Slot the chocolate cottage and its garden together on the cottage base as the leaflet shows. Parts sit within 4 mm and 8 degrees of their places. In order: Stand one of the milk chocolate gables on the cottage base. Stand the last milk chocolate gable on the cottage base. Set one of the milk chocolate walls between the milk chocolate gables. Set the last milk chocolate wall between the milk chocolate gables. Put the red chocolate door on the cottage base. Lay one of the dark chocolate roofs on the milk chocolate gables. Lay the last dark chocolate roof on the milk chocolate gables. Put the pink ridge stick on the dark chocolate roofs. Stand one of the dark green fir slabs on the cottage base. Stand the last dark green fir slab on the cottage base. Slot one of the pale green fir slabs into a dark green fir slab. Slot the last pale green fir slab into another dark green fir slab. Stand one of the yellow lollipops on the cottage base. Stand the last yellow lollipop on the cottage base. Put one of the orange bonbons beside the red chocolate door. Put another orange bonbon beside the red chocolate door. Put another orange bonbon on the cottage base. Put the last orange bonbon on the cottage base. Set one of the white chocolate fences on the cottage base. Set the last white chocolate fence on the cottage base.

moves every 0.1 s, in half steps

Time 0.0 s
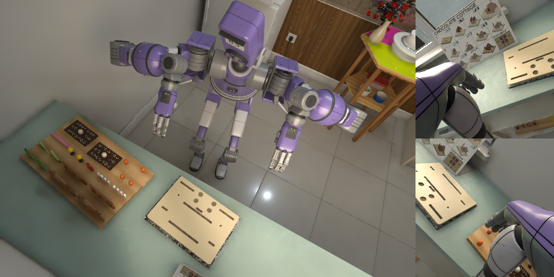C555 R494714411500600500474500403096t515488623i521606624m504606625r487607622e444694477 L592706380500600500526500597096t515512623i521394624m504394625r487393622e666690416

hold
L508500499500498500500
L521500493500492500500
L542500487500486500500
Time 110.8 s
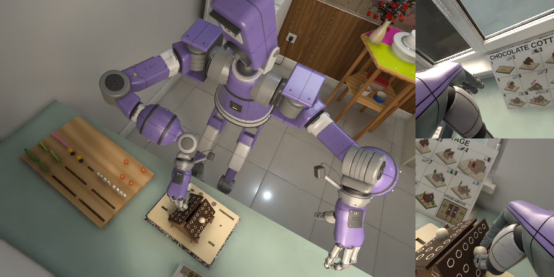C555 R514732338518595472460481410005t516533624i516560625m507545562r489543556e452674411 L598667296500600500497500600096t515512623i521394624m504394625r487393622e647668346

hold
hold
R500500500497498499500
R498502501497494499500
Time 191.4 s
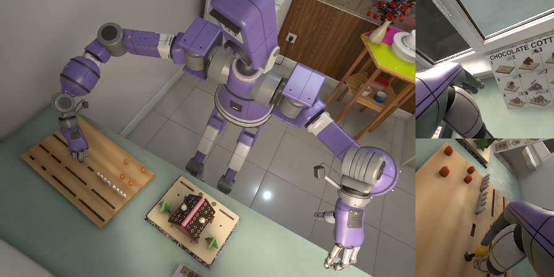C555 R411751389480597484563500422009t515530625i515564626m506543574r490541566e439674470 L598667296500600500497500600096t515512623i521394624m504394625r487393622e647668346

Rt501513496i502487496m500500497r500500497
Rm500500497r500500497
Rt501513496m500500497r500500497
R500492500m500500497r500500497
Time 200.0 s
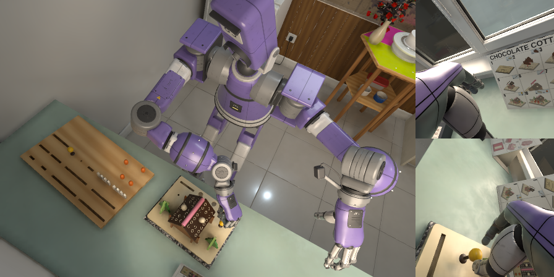C555 R552745330482597481563497422015t515525624i515568626m506543574r490540566e478681388 L598667296500600500497500600096t515512623i521394624m504394625r487393622e647669346

R500486500
R498470501
R493448503500502500500
R483430507498506501500e479454507
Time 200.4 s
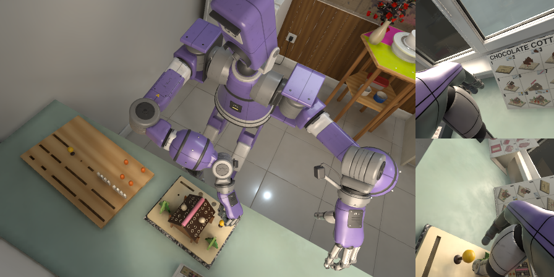C555 R551739331482597481562497422016t515525624i515568626m506544574r490540566e476677388 L598667296500600500497500600096t515512623i521394624m504394625r487393622e647669346

R464422517500512500500e466446516
R443428525502516499500e455448527
R425446533502522499500
R412470538501526502500
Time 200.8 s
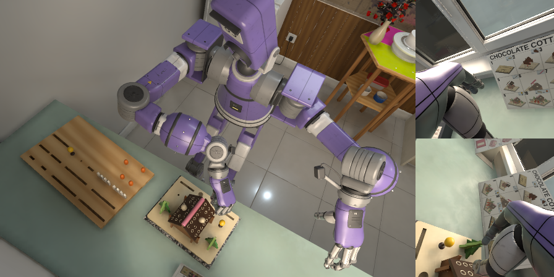C555 R539724336480597483552496415016t515525624i515568626m506544574r490540566e467667394 L598667296500600500497500600096t515512623i521394624m504394625r487393622e647669346

R408490540501528502500
R405502541503530501500e444496558
R405510541503530501500e449498560
R406510541501528502500e449504566
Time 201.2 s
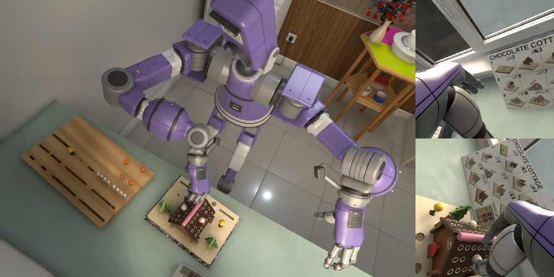C555 R519723345477597489533497406016t515525624i515568626m507544574r490540566e454666406 L598667296500600500497500600096t515512623i521394624m504394625r487393622e647669346

R405510541503528501500e452506572
R405510541503528501500e460502571
R405512541503530501500e461500574
R406510541500530500500e467502576
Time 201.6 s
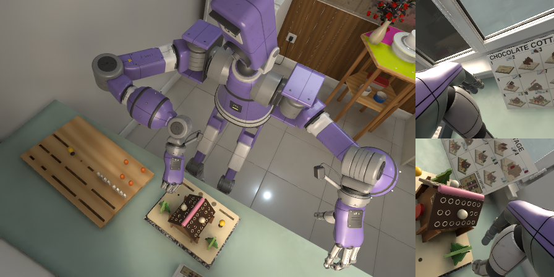C555 R498725354475597495512498401016t515525624i515568626m507544574r490540566e444667423 L598667296500600500497500600096t515512623i521394624m504394625r487393622e647669346

R405508541500530500500e471502581
R407508542503528501500e476502579
R405510543503528501500e483502579
R406512541501528502500e486502577
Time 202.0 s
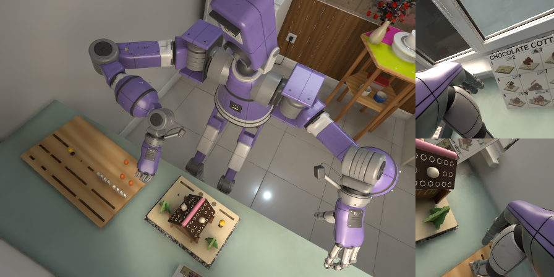C555 R477727363474597501490498401016t515525624i515568626m507544574r490540566e439668441 L598667296500600500497500600096t515512623i521394624m504394625r487393622e647669346

R406510539501528502500e490500575
R405510541502530499500e494500574
R406508541502528499500e500504567
R405508541501528502500e502504564
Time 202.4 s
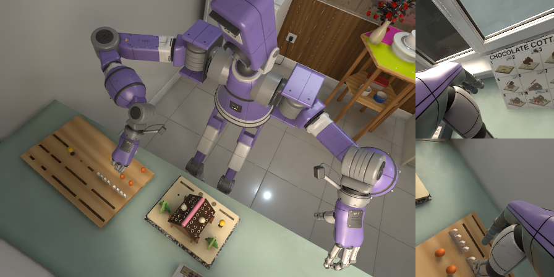C555 R456729372475597507469499405016t515525624i515568626m506544574r490540566e438668456 L598667296500600500497500600096t515512623i521394624m504394625r487393622e647669346

R403510542501530502500e504498557
R406510541500528500500
R403508542500530500500
R403508542500530500500
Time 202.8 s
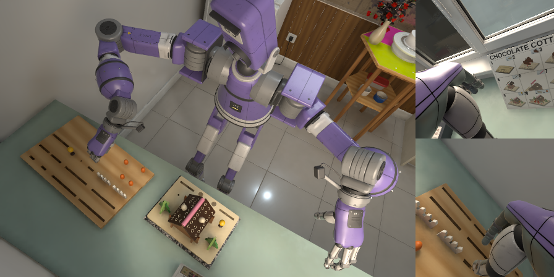C555 R435731381478597513449499414016t515525624i515568626m507544574r490540566e439668468 L598667296500600500497500600096t515512623i521394624m504394625r487393622e647669346

R405510541502528499500
R405512541503528501500
R408516540501528502500
R412524538500526500500
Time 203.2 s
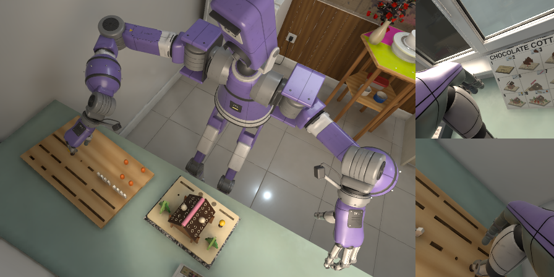C555 R414734390481597518431500427016t515525624i515568626m507544574r490540566e440669473 L598667296500600500497500600096t515512623i521394624m504394625r487393622e647669346

R423536534500522500500
R442544526501518502500
R465540514501510502500e497502486
R485530506
